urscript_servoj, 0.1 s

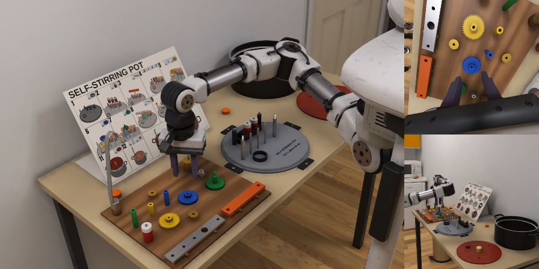R joints 16 104 -84 108 105 -91 143, 603 299 102, 0 0 -100, 77 64 0, 40. Torso joints 540. Base. Camera -193 831 835, 67 -50 -54, -63 -78 -6
servoj([0.2762, 1.8074, -1.4697, 1.8788, 1.8268, -1.5942, 2.4920])
rq_move(163)
set_torso([0.540])
set_base([0.000, 0.000, 0.0000])

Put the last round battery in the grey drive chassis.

servoj([0.1278, 1.8208, -1.4975, 1.7972, 1.8286, -1.5812, 2.5536])
set_torso([0.539])
